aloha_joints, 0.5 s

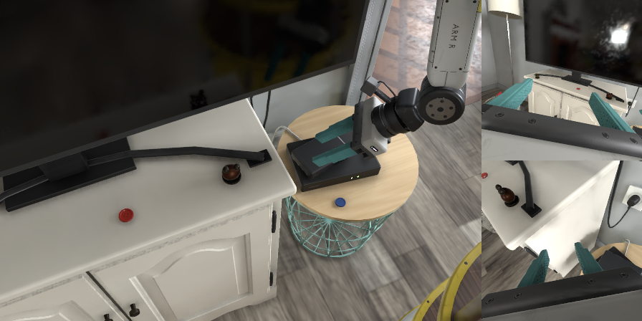R joints 78 53 -1 133 138 54 -14, 314 -542 711, 63 -31 -71, -45 -89 -1, 51. L joints 17 47 0 141 111 82 -21, 528 17 950, 59 -80 -7, -80 -58 -14, 110. Camera 595 -47 1467, -12 -56 -82, -96 27 -4
[0.300, 0.827, -0.004, 2.454, 1.942, 1.425, -0.373, 1.00, 1.357, 0.927, -0.015, 2.315, 2.407, 0.938, -0.249, 0.46]

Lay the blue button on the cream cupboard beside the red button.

[0.300, 0.827, -0.004, 2.454, 1.943, 1.425, -0.373, 1.00, 1.436, 1.240, -0.057, 2.145, 2.463, 1.080, -0.313, 0.46]
